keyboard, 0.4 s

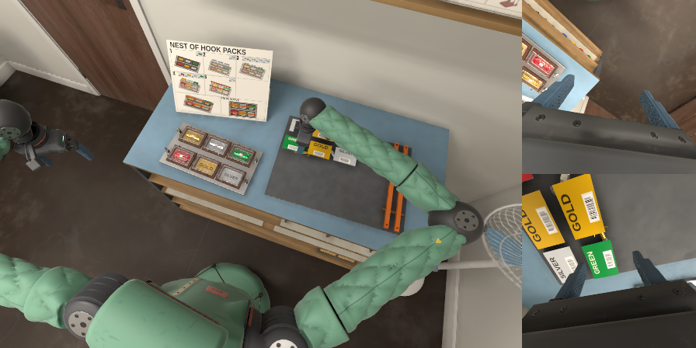R 181 899 501, 0 100 0, -32 0 -95, 77. L -570 709 332, 0 100 0, -98 0 -17, 110. Base. Camera 1000, 2 93 37, 100 -2 0

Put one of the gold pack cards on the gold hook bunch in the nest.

R> d76 f24 w4
